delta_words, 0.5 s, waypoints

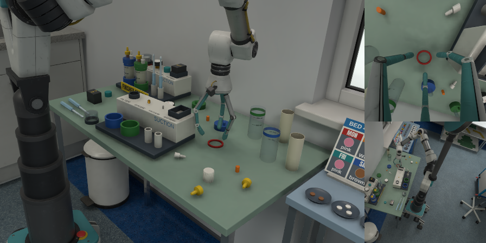R 126 545 1057, 0 100 0, -61 0 80, 72, tips 0 -43 200, 37 21 199, -37 21 199. Base. Camera 1394, 1 44 90, 100 -3 0

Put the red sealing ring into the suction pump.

R right 1 down 41 away 1 ccw 4 open 1t500500500i500500500m500500500 B500500500
